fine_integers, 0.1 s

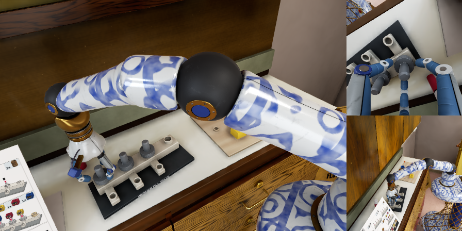R 638 217 77, 1 0 -100, 98 18 1, 56, tips 0 -36 147, 31 18 146, -31 18 146. Base. Camera 198 358 562, 53 -58 -62, -78 -61 -9
63765,21667,7678,20102,24069,68,5606,0,-3596,14673,3131,1814,14634,-3110,1802,14635,0,0,0

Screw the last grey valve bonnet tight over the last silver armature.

63719,21622,7672,13946,28107,91,5603,0,-3567,14678,3170,1822,14629,-3089,1783,14631,-10,9,0
